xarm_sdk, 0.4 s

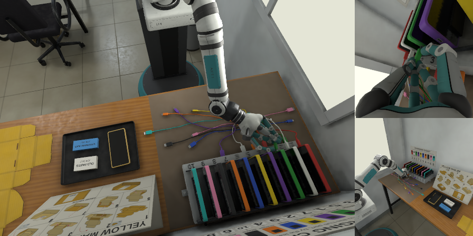R 811 295 921, 68 72 -16, -37 15 -92, 0, tips 0 -6 150, 36 -12 146, 7 3 150, -3 8 151, -9 0 151. Base. Camera 929 -98 1599, -38 6 -92, 20 98 -2
arm.set_servo_cartesian([811.3, 294.6, 921.3, -99.8, 21.3, -47.1])
arm.set_gripper_position(0)
arm.move_thumb(0.0, -5.6, 149.8)
arm.move_index(36.4, -11.9, 146.2)
arm.move_middle(6.5, 2.8, 149.9)
arm.move_ring(-2.8, 8.5, 151.0)
arm.move_little(-9.0, -0.2, 151.2)
base.move(0.0, 0.0, 0.0)

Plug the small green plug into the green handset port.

arm.set_servo_cartesian([815.6, 294.2, 921.2, -99.8, 21.3, -47.1])
arm.set_gripper_position(34)
arm.move_thumb(0.0, 10.3, 141.7)
arm.move_index(26.2, -8.7, 142.1)
arm.move_middle(-6.9, -8.9, 140.5)
arm.move_ring(7.2, -10.5, 140.1)
arm.move_little(11.2, 3.2, 140.2)
